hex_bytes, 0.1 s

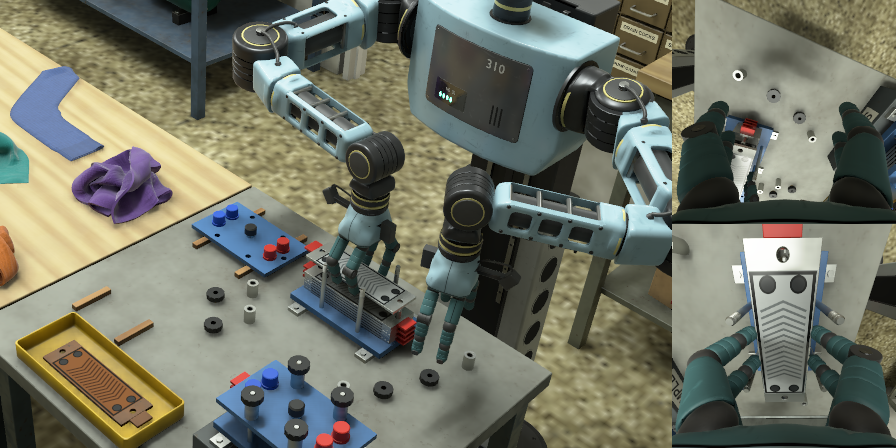R 132 1032 1313, 0 100 0, 68 0 73, 53, tips 19 -35 131, 19 35 131, -19 35 131, -19 -35 131. L 247 981 1145, 0 100 -1, -39 0 -92, 112, tips 19 66 131, 19 -66 131, -19 -66 131, -19 66 131. Base. Camera 1125, 5 58 81, 100 -9 0

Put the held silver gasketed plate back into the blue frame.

8048018357F981E800A8D8008008008008008008008008008008008008008008008008008002C5800800800800800800800800800800800800800800800
